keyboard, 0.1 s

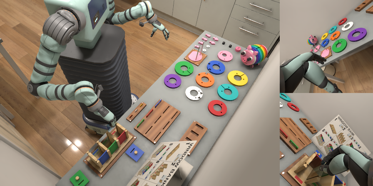R -155 856 430, 3 100 -2, 79 -4 -62, 0, tips 13 32 104, 18 45 105, 4 44 105. L 99 884 1043, 0 100 0, -96 0 28, 81, tips 13 10 103, 18 -89 104, 3 -90 105. Base. Camera 1023, -2 82 57, 100 3 0

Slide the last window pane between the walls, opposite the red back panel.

R> f2
